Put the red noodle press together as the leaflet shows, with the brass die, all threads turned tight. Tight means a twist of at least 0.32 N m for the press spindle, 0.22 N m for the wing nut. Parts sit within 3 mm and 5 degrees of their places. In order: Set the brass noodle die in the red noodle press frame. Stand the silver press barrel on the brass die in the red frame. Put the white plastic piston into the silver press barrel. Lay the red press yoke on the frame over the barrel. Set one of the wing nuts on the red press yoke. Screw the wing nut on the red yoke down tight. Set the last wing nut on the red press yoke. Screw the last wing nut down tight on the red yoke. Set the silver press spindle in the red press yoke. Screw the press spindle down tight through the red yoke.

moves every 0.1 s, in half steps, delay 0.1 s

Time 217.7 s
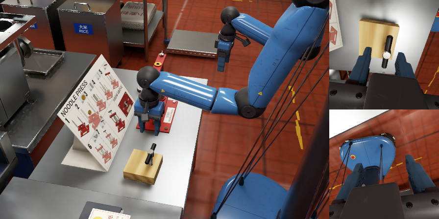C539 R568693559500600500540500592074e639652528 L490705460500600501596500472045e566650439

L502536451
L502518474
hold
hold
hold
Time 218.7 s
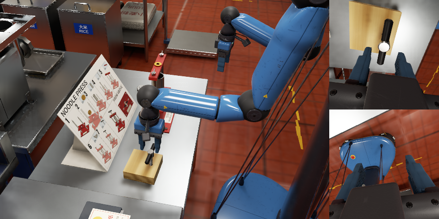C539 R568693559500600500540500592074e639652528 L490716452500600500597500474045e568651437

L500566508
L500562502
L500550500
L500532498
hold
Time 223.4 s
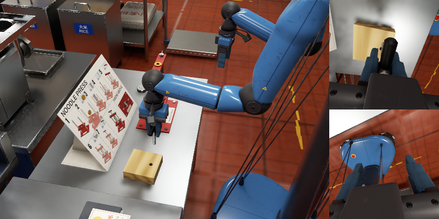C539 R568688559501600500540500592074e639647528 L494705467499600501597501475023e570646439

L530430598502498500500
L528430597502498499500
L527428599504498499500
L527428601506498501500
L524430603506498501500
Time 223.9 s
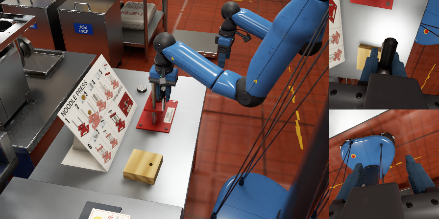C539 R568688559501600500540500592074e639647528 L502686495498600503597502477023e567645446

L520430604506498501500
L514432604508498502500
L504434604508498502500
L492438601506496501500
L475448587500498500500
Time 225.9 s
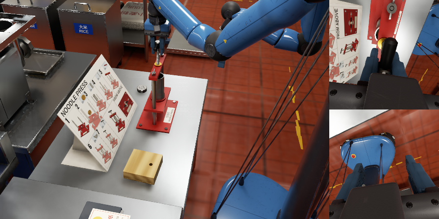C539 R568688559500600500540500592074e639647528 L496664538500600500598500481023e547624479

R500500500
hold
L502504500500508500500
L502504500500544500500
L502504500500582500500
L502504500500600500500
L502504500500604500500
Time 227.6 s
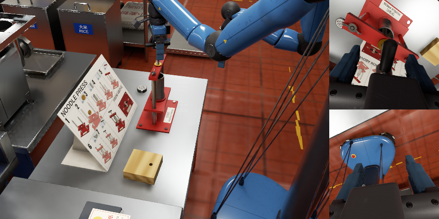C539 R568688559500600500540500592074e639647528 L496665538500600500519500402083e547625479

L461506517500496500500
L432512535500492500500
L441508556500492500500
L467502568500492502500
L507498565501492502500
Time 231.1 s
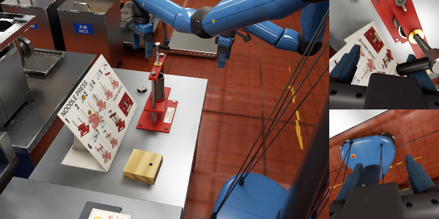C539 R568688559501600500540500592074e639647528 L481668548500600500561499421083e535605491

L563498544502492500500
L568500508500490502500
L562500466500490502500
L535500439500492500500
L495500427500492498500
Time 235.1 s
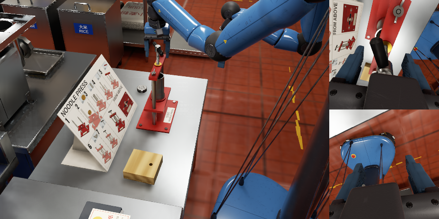C539 R568688559500600500540500592074e639647528 L495668538500600500600500500063e547625479

L500500502500484500460
L500500500500498500466
L500500500
hold
L500500500500504500500
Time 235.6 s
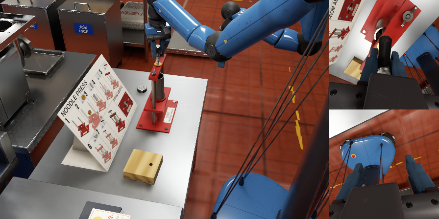C539 R568688559500600500540500592074e639647528 L496668538499600500598501520023e547625479

L500500500500522500500
L500500500500542500500
L500500500500550500500
L500500500500552500500
L500500500500554500500
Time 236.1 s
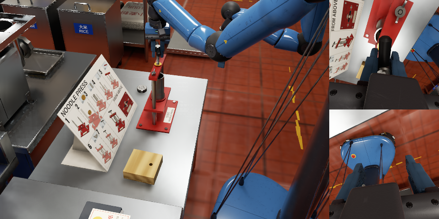C539 R568688559500600500540500592074e639647528 L496668538499600500600501495023e547625479

L500500500500550500500
L498500500500532500500
hold
hold
L498500500500506500540
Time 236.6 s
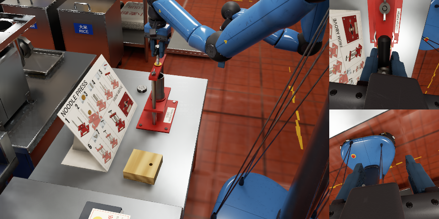C539 R568688559500600500540500592074e639647528 L496668538500600500593500464023e547625479

L500498500500506500540
L500498500500506500540
L498498500500506500540
L500498500500504500540
L502498500500502500535
L502500500500500500500
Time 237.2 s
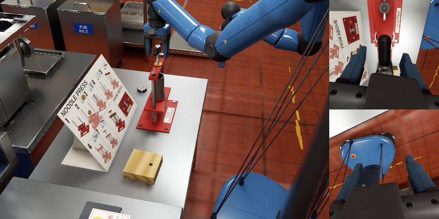C539 R568688559500600500540500592074e639647528 L495668538500600500592500462073e547625479

L500500500
hold
hold
L502464492510500511500
L506428485522500520500
L518412476529500526500
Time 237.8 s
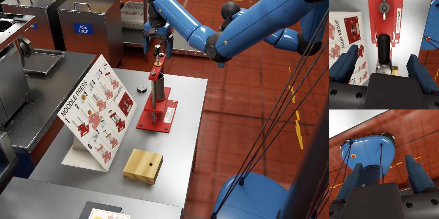C539 R568688559501600500540500592074e639647528 L496662538494600506592507462090e550629475

L528408470532500528500
L529422472527500523500
L523446481519500515500
L513472491510500509500
hold
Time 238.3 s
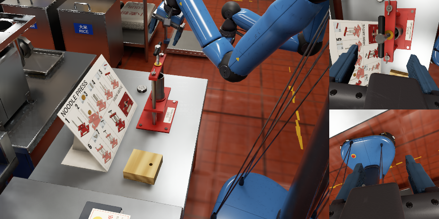C539 R568687559500600500540500592074e639647528 L502643531476593528588533467090e558636466

hold
hold
hold
hold
hold
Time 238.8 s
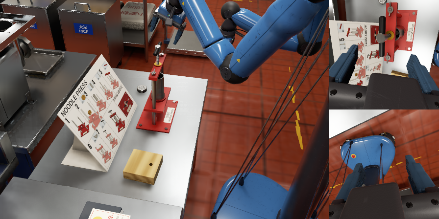C539 R568688559500600500540500592074e639647528 L502642531474592530588535467090e558637466

hold
hold
hold
hold
hold
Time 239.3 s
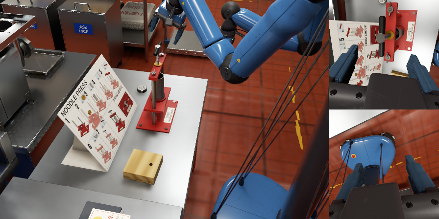C539 R568688559500600500540500592074e639647528 L502642531474592529588535467090e558637466

hold
hold
hold
hold
hold
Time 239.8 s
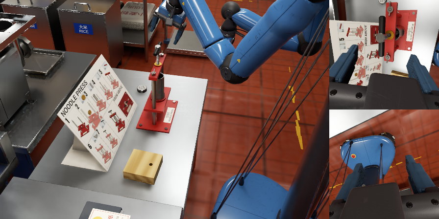C539 R568688559500600500540500592074e639647528 L502642531474592530588535467090e558637466

done
